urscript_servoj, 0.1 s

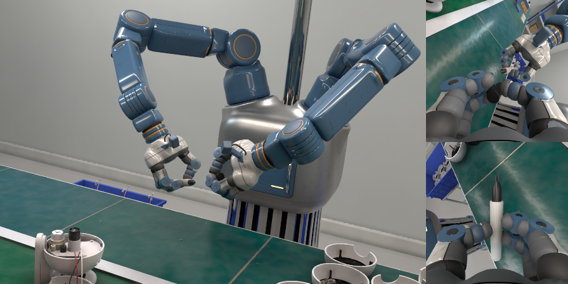R joints 43 67 46 96 138 -42 -124, 483 -105 895, -4 60 -80, 77 -49 -41, 10, tips 0 -17 106, 15 14 109, -15 16 109. L joints 21 68 25 77 18 50 31, 540 5 947, -9 -84 -53, -58 -38 72, 7, tips 0 15 107, 15 -13 108, -15 -17 110. Torso joints 257. Camera 1521 415 1281, -89 -39 -24, -41 91 9
servoj([0.7591, 1.1739, 0.7971, 1.6803, 2.4172, -0.7338, -2.1610]) # right
rq_move(232) # right
set_thumb([0.000, -0.017, 0.106]) # right
set_index([0.015, 0.014, 0.109]) # right
set_middle([-0.015, 0.016, 0.109]) # right
servoj([0.3652, 1.1917, 0.4299, 1.3493, 0.3076, 0.8767, 0.5345]) # left
rq_move(239) # left
set_thumb([0.000, 0.015, 0.107]) # left
set_index([0.015, -0.013, 0.108]) # left
set_middle([-0.015, -0.017, 0.110]) # left
set_torso([0.257])

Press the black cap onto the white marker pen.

servoj([0.7897, 1.2105, 0.8558, 1.6471, 2.4423, -0.8246, -2.2699]) # right
rq_move(255) # right
set_thumb([0.000, -0.006, 0.099]) # right
set_index([0.015, 0.003, 0.101]) # right
set_middle([-0.015, 0.007, 0.103]) # right
servoj([0.3530, 1.2369, 0.4467, 1.2945, 0.3339, 0.9226, 0.5564]) # left
rq_move(246) # left
set_thumb([0.000, 0.014, 0.106]) # left
set_middle([-0.013, -0.013, 0.107]) # left
